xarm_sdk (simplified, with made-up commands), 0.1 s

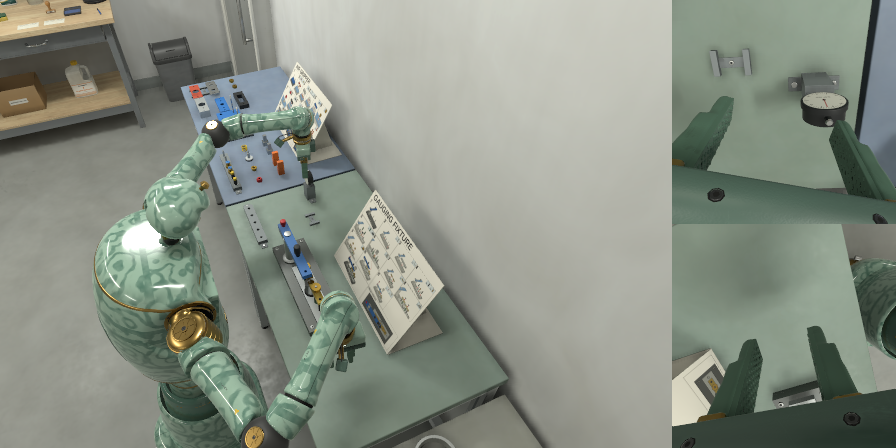R 392 -387 211, 0 0 -100, -99 13 0, 38. L 578 384 192, -1 -1 -100, 27 96 -1, 78. Base. Camera 182 -898 1252, 26 65 -71, 92 -39 -2
right.set_servo_cartesian([392.5, -386.7, 211.1, -179.8, -0.2, -97.5])
right.set_gripper_position(294)
left.set_servo_cartesian([578.1, 384.0, 192.1, -179.3, -0.5, 164.5])
left.set_gripper_position(606)
base.move(0.0, 0.0, 0.0)

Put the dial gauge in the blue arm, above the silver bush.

right.set_servo_cartesian([392.4, -386.6, 211.1, -179.9, -0.2, -97.5])
left.set_servo_cartesian([603.5, 418.1, 178.2, -179.6, -0.1, 173.3])
base.move(0.0, -0.1, 0.0)
